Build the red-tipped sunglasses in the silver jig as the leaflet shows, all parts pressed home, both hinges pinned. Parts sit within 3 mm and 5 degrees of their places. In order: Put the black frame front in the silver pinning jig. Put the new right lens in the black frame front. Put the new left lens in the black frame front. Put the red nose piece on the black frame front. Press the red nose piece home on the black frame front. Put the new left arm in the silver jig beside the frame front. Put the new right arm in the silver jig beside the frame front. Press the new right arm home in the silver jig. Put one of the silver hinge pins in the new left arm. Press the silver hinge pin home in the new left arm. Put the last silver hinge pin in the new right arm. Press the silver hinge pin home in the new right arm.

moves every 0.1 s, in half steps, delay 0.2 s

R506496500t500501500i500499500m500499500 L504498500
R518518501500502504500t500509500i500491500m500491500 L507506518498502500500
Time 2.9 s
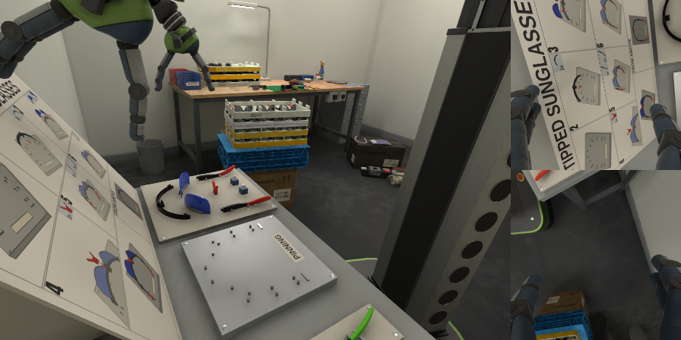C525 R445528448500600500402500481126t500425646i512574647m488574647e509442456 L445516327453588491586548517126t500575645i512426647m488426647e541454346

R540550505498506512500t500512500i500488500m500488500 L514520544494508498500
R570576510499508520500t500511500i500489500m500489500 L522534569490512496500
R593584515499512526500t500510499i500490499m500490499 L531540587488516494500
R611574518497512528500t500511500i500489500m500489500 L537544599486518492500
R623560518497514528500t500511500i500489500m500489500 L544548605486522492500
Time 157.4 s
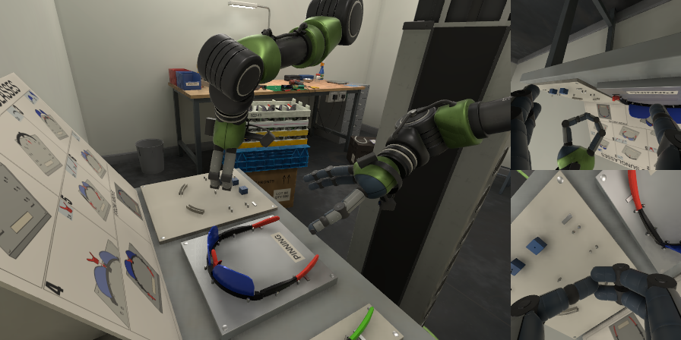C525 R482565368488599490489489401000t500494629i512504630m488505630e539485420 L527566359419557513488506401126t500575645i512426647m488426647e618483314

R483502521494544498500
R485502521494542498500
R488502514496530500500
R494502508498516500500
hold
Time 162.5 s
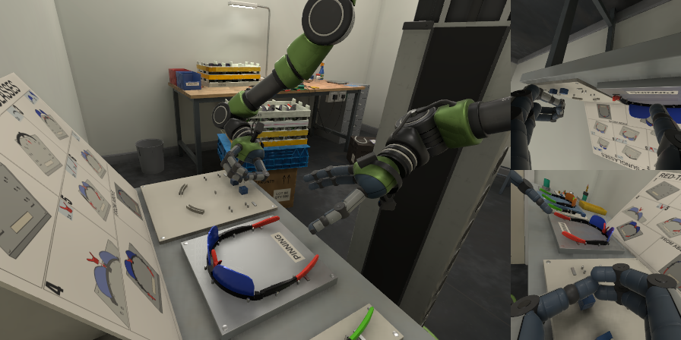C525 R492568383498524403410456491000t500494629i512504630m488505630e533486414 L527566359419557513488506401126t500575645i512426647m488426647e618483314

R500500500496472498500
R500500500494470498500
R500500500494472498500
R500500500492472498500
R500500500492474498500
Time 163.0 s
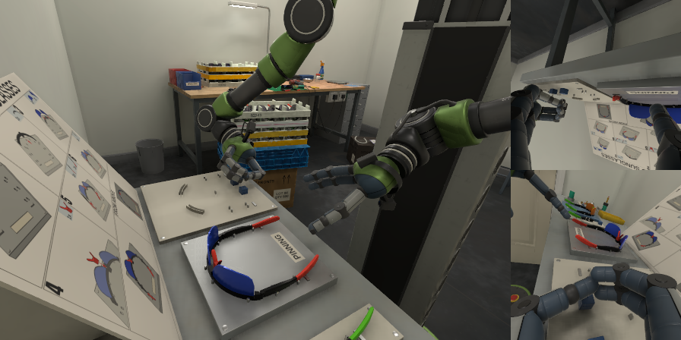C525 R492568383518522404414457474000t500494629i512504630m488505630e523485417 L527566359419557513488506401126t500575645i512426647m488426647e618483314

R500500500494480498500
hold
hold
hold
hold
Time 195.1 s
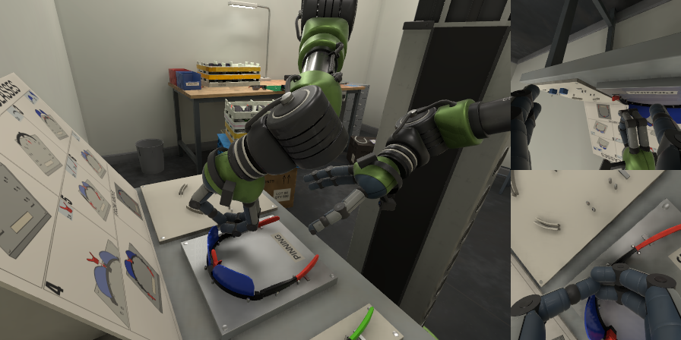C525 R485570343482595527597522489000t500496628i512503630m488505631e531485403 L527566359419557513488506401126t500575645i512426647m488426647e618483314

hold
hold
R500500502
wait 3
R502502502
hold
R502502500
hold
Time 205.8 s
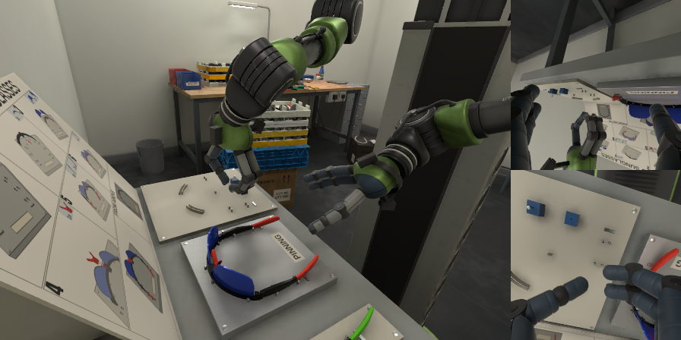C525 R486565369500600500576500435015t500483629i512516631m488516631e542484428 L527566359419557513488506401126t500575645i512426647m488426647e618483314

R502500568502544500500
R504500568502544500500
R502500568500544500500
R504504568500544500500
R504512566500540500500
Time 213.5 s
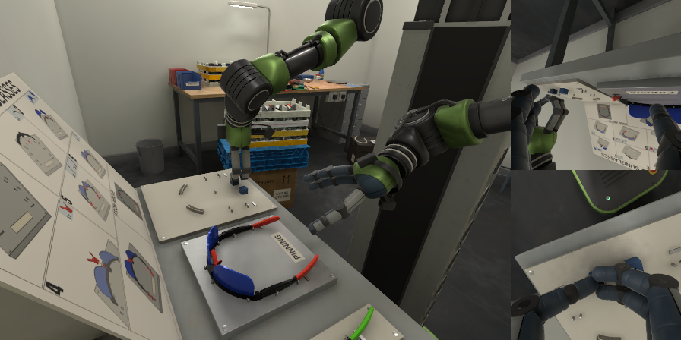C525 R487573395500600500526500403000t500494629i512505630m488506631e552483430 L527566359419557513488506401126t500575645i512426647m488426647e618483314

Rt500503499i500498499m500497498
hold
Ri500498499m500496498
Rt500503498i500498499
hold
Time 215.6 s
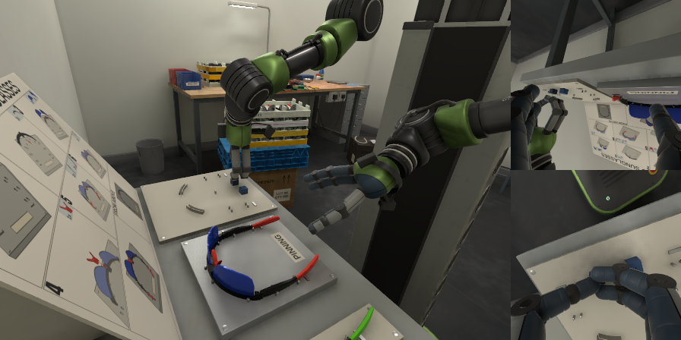C525 R487573396500600500526500403000t500495628i512504630m488506631e552482430 L527566359419557513488506401126t500575645i512426647m488426647e618483314

R500470500
R500478500
hold
hold
hold
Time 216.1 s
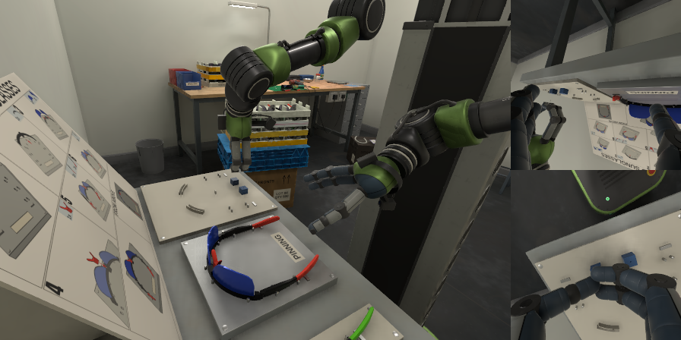C525 R487568396500600500526500403000t500495628i512504630m488506631e554482431 L527566359419557513488506401126t500575645i512426647m488426647e618483314

R505500478498504500500
R510500454496508502500
R513500421494514502500
R516500397492518504500
R520500381490520504500
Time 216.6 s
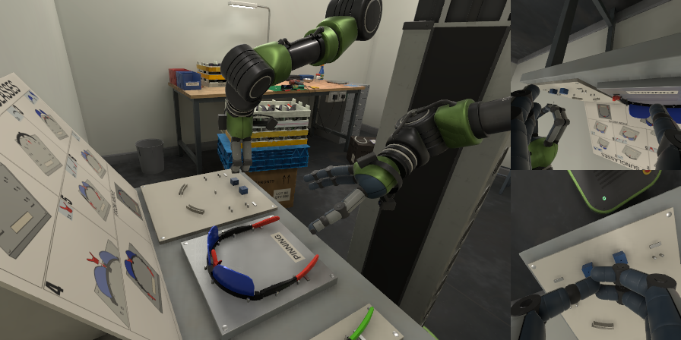C525 R488567391499600499523499403000t500495628i512504630m488506631e552482431 L527566359419557513488506401126t500575645i512426647m488426647e618483314

R522500375490522504500
R524500375490522502500
R524500373490522502500
R524500377488522500500
R524500381488520500500
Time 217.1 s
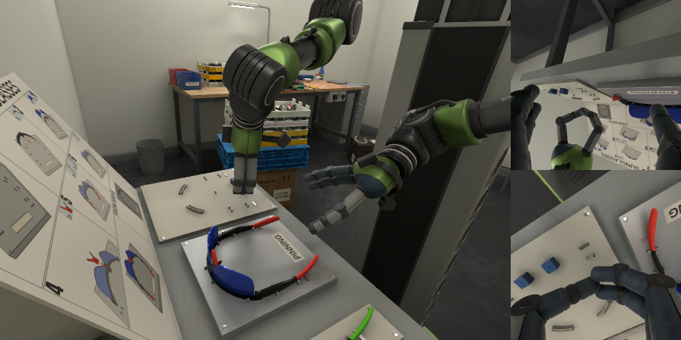C525 R492568367495600493509494401000t500495628i512504630m488506631e540485424 L527566359419557513488506401126t500575645i512426647m488426647e618483314

R526500395492518498500
R527502411494514498500
R529502425496512496500
R528502433496510496500
R528502437498510496500
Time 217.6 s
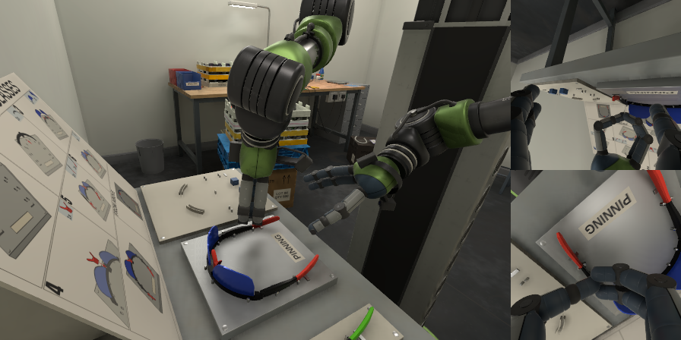C525 R497568344493599489495488401000t500495628i512504630m488506631e532485410 L527566359419557513488506401126t500575645i512426647m488426647e618483314

R528502437498510496500
R528504437498510496500
R528504437498510496500
R526504441498508496500
R524502449498508496500
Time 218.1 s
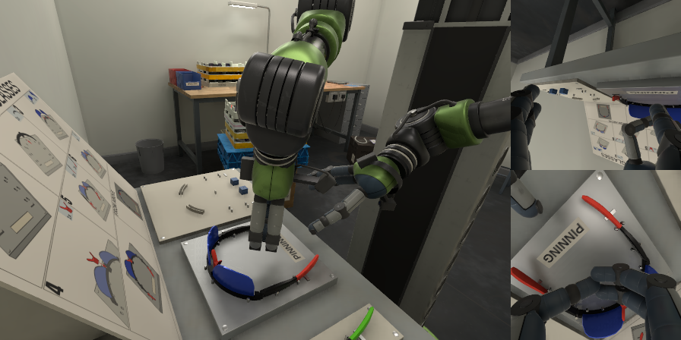C525 R503569330494599488488487402000t500495628i512504630m488506631e529484399 L527566359419557513488506401126t500575645i512426647m488426647e618483314

R517500467
R509498484
hold
hold
hold
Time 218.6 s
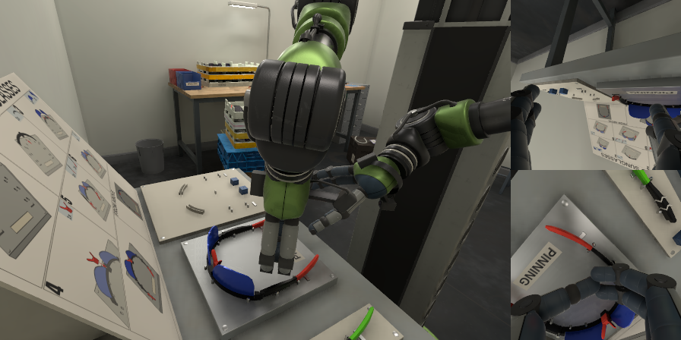C525 R507570321496599487483487402000t500495628i512504630m488506631e527482390 L527566359419557513488506401126t500575645i512426647m488426647e618483314

R498500500502484502500
R496500498504470504500
R496500496506458506500
R496498498508454508500
R496498498508452508500
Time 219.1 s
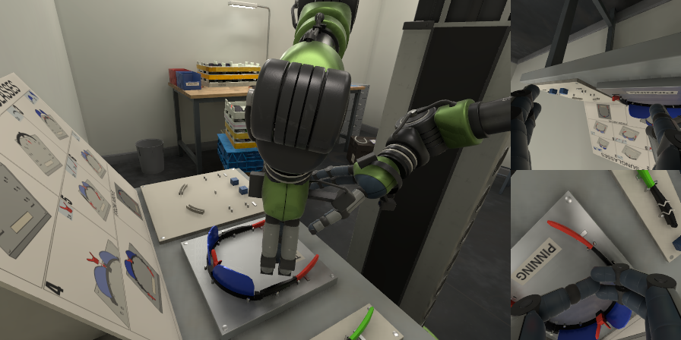C525 R506570321496599488493488401000t500495628i512504630m488506631e527482389 L527566359419557513488506401126t500575645i512426647m488426647e618483314

R496498500510452506500
R496500498510454506500
R496500498508454506500
R494500496508454506500
R494498498508452504500
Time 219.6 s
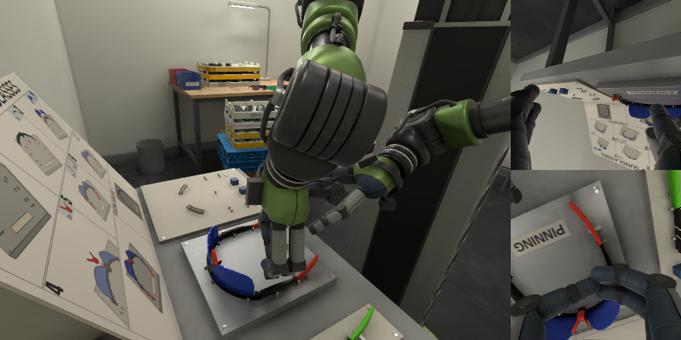C525 R505570321495600493525494403000t500495628i512504630m488506631e528481386 L527566359419557513488506401126t500575645i512426647m488426647e618483314

R496498498508452504500
R496498498508452504500
R496500498508454504500
R496500498510454502500
R494500498510454502500
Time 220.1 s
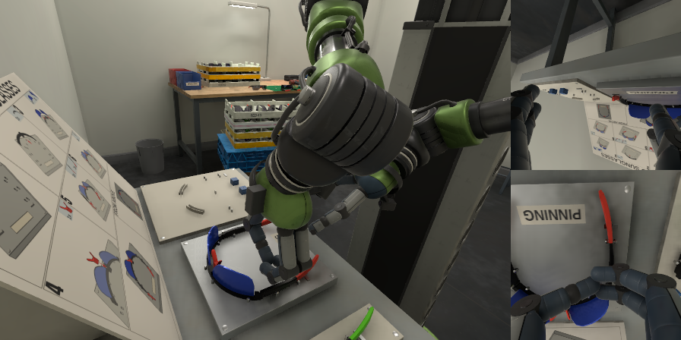C525 R504570320494600497556500417000t500495628i512504630m488506631e530481386 L527566359419557513488506401126t500575645i512426647m488426647e618483314

R494498498508452502500
R494498498508452502500
R496498498508456500500
R498498498506468500500
hold
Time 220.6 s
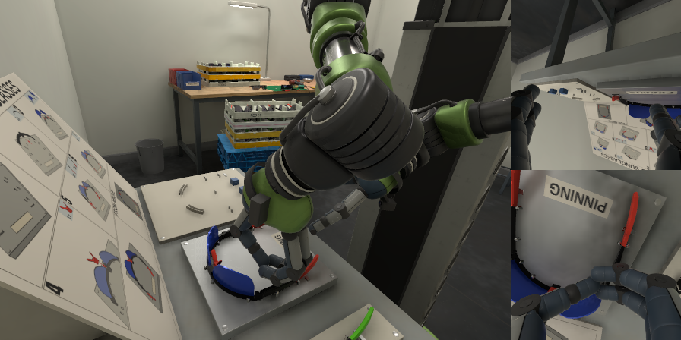C525 R503570319493600502583507444000t500495628i512504630m488506631e531481387 L527566359419557513488506401126t500575645i512426647m488426647e618483314

R500500502
hold
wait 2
R502500494498500500500
R502500486496500498500
R501500478494500498500
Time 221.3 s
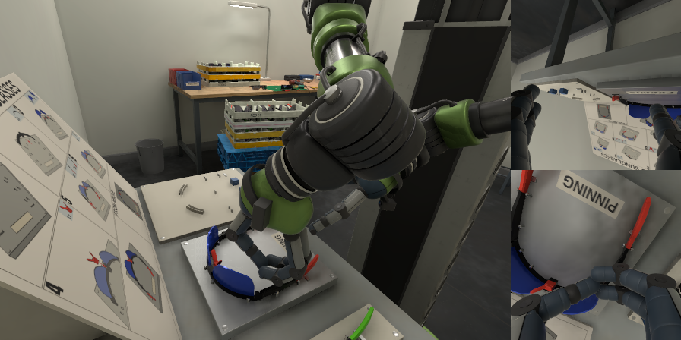C525 R502570319493600504588508454000t500495628i512504630m488506631e531482387 L527566359419557513488506401126t500575645i512426647m488426647e618483314

R501500478494500498500
R501502484496500498500
R502506492
hold
hold
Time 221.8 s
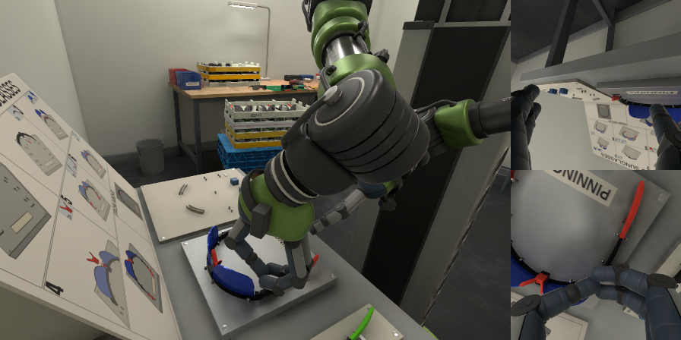C525 R502570315494600501588505453000t500495628i512504630m488506631e531481385 L527566359419557513488506401126t500575645i512426647m488426647e618483314

hold
R500502502
hold
R500502500
hold
hold
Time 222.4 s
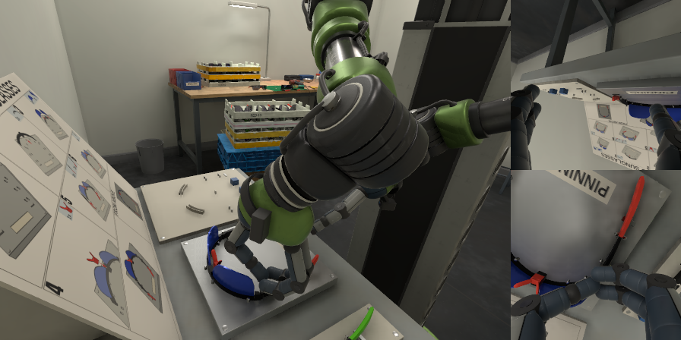C525 R502571314495600500588505453000t500495628i512504630m488506631e530480384 L527566359419557513488506401126t500575645i512426647m488426647e618483314

hold
hold
R500500502
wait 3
R502500502
R502502502
R502504502
R500504502
R500504502
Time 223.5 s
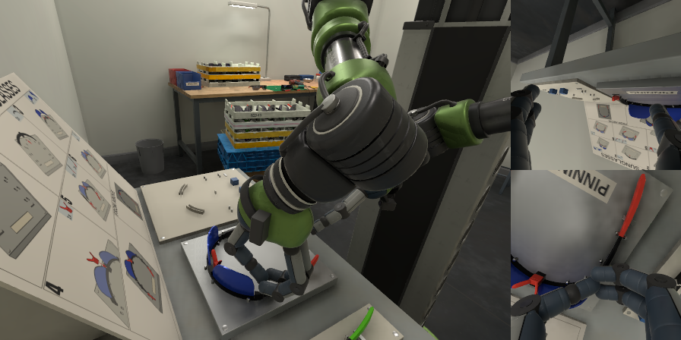C525 R502572314495600500588505453000t500495628i512504630m488506631e530480384 L527566359419557513488506401126t500575645i512426647m488426647e618483314

hold
hold
hold
R502502502
R502504502
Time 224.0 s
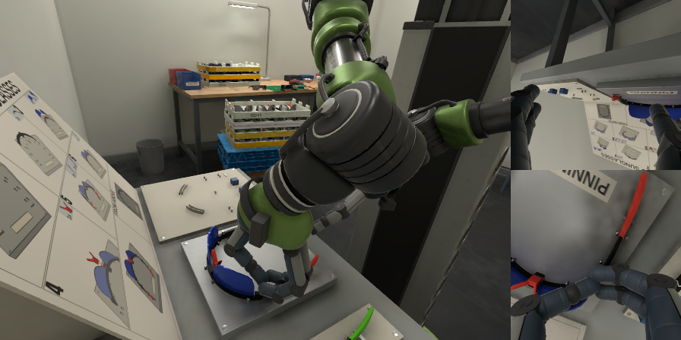C525 R502572314495600500588505453000t500496628i512504630m488506631e530480383 L527566359419557513488506401126t500575645i512426647m488426647e618483314

R502506504
R502508504
R500508504
R500508504
R500508504
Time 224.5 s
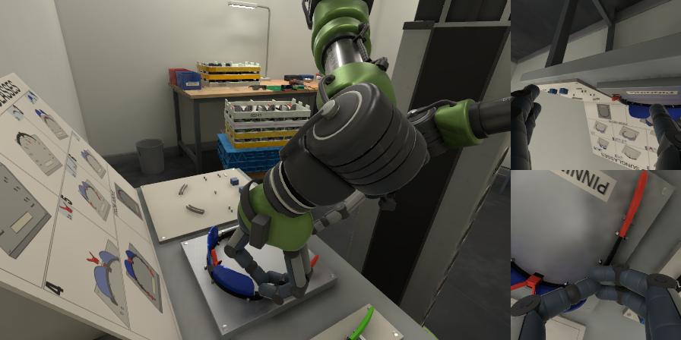C525 R502573314495600500588505453000t500496628i512504630m488505631e530480383 L527566359419557513488506401126t500575645i512426647m488426647e618483314

hold
hold
hold
R502504504
R502502504
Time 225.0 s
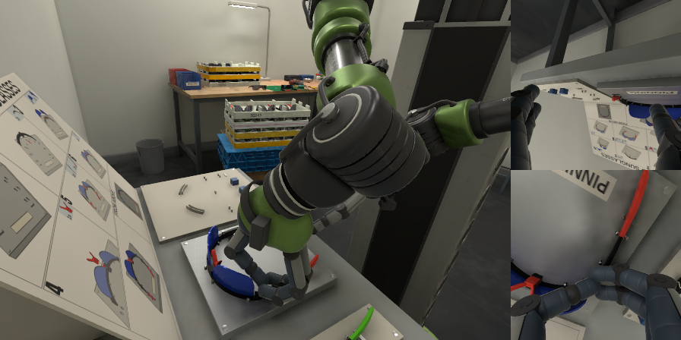C525 R502573314495600500588505453000t500496628i512504630m488505630e530480382 L527566359419557513488506401126t500575645i512426647m488426647e618483314

Rt500500499i500500499m500499499
Rt500494501i500506500m500504500
Rt500490502i500509501m500508500
R500502504t500490502i500509501m500508500
Rm500506501
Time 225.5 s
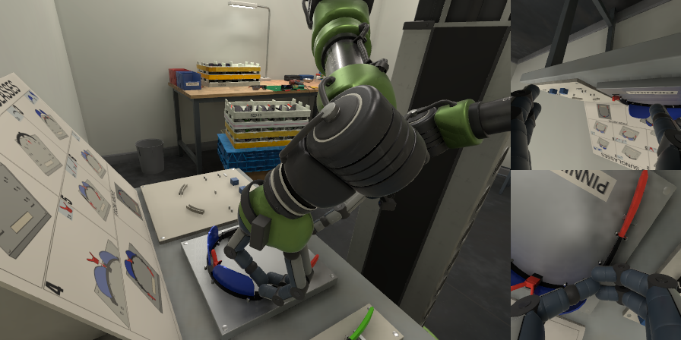C525 R502573314495600500588505453000t500494627i512505629m488506630e530480383 L527566359419557513488506401126t500575645i512426647m488426647e618483314

Rm500502500
Rt500500501
Rt500501500
R500492502
R500486502
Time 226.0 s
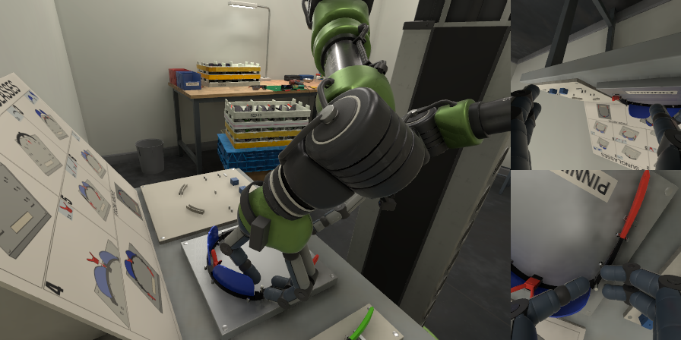C525 R502574314495600500588505453012t500485629i512513630m488513630e530480383 L527566359419557513488506401126t500575645i512426647m488426647e618483314

R500478500500500494500
R500478500500500490500
R500482500498500490500
hold
hold
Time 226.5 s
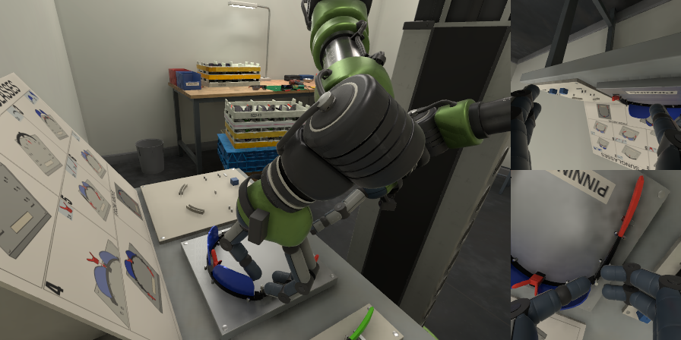C525 R502571314497600500588502453011t500486629i512514630m488513630e530480384 L527566359419557513488506401126t500575645i512426647m488426647e618483314

hold
hold
R496500508
R492502514
R491504518
R492508514
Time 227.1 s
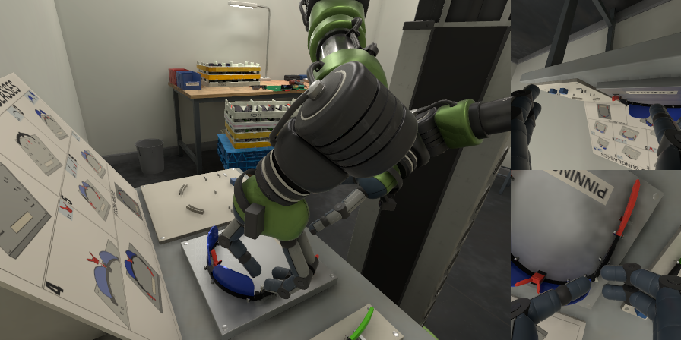C525 R502570314500600499588500453011t500486629i512514630m488513630e530481385 L527566359419557513488506401126t500575645i512426647m488426647e618483314

R494508510
R498510506
R500510506
R502508504
R502510506m500501501
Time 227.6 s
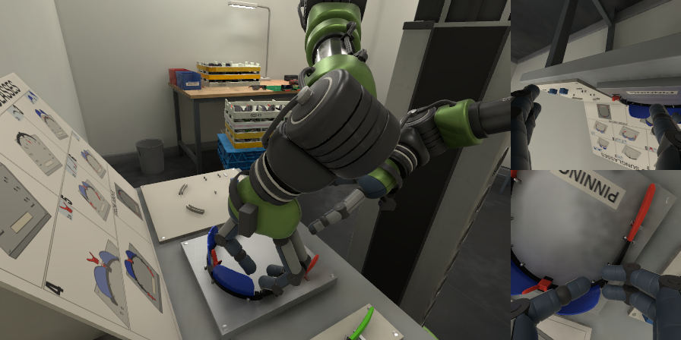C525 R501572317500600499588500453011t500486629i512514630m488513630e529481387 L527566359419557513488506401126t500575645i512426647m488426647e618483314

R502512506502500500500m500502503
R500514506
R500516506m500503505
R500518508m500504506
R500520508m500505507
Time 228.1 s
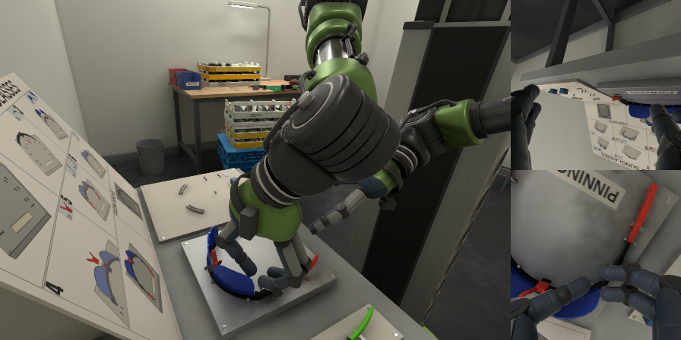C525 R501573317500600499589500453010t500486629i512514630m488511627e529481387 L527566359419557513488506401126t500575645i512426647m488426647e618483314

Rm500506508
Rm500507510
Rm500509511
Rm500510512
Rm500511513
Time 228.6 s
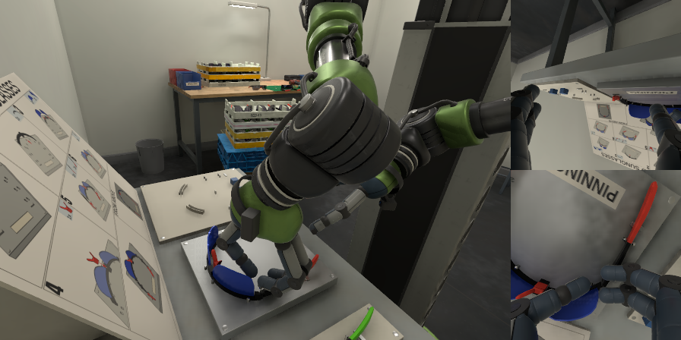C525 R501573317500600499589500454009t500486629i512514630m488510625e529481386 L527566359419557513488506401126t500575645i512426647m488426647e617483314

Rm500512513
R498510508m500513513
R498504504m500514514
R500498500m500515513
R502496496m500514510
R508492488
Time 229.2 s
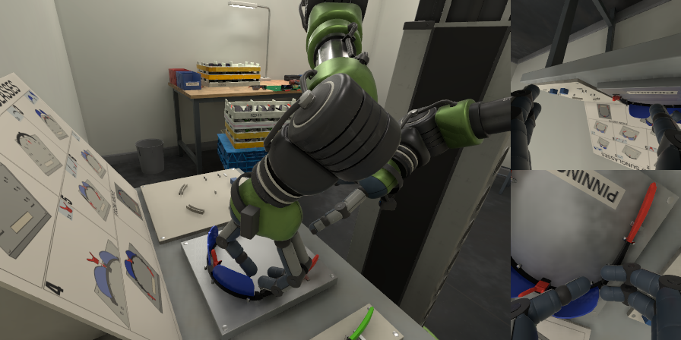C525 R501572317500600498589500453010t500486629i512514630m488512630e529481387 L527566359419557513488506401126t500575645i512426647m488426647e617483314

R513494482m500510505
R514496486m500502500
Rm500492493
Rm500490492
hold
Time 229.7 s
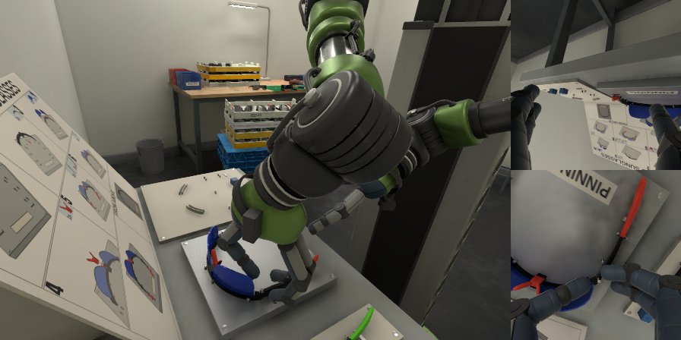C525 R502571315500600500588500453016t500486629i512514630m488524639e530481384 L527566359419557513488506401126t500575645i512426647m488426647e618483314

hold
hold
R500482500t500496500i500504500m500504499 L512492500500492500500
R498462502498502500500t500487500i500512500m500512499 L522482499500484500500
R490442512496510500500t500486500i500514500m500514500 L532474499500478500500
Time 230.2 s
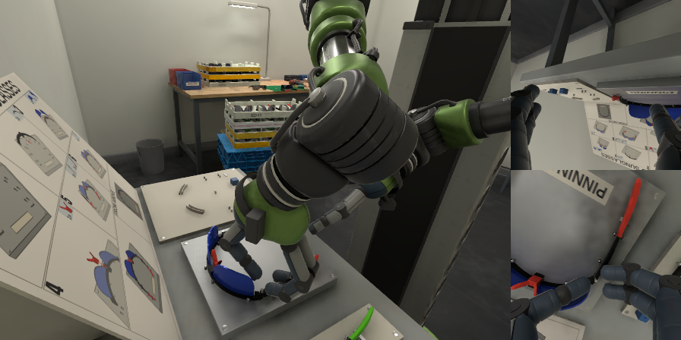C525 R503571314500600500588500453011t500486629i512514630m488514631e530480384 L527566359419557513488506401126t500575645i512426647m488426647e618483314

R479434527494520502500i500510500m500510500 L532474499500476500500
R465432539490530504500 L524482499498482500500
R458438547488536504500
R458448547488538504500
R463460541490532502500
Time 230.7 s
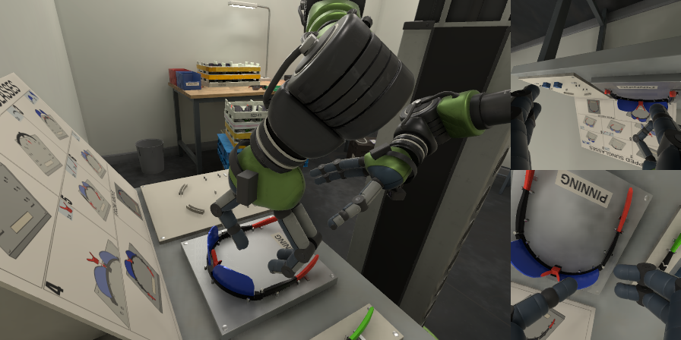C525 R500560317499600497584499445039t500471629i512527631m488527631e530483391 L532562358418557502501506400126t500575645i512426647m488426647e616483312

R477474527492522502500
hold
hold
hold
hold
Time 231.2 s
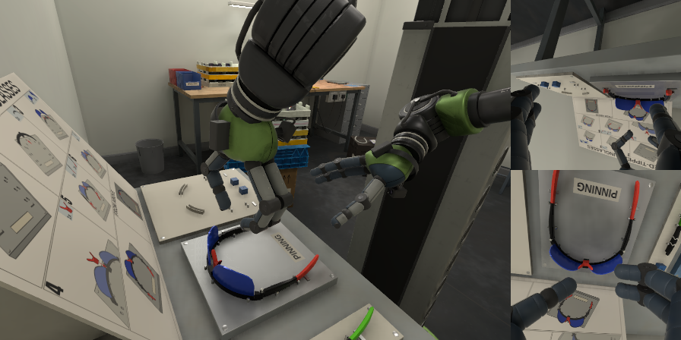C525 R493553324496599490571496430040t500471629i512528631m488528631e530484400 L533562358418557501503506400126t500575645i512426647m488426647e615483313

hold
L500500502
L498498502
hold
hold
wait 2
